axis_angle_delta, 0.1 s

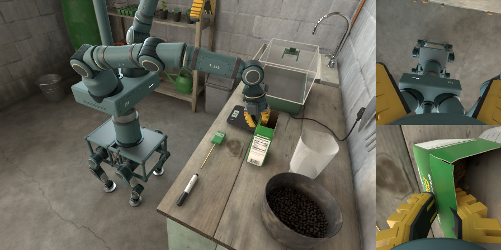R 809 -117 154, 33 0 -94, 94 -1 33, 5. L 505 10 449, 0 0 -100, 0 -100 0, 87. Camera 835 -781 635, -33 70 -64, 89 45 3

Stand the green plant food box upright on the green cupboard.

right position: 0.0 0.0 0.5; rotation: -0.07 -0.92 -0.38 0.1; gripper: 0.0
left position: 0.0 0.0 0.0; gripper: 8.7
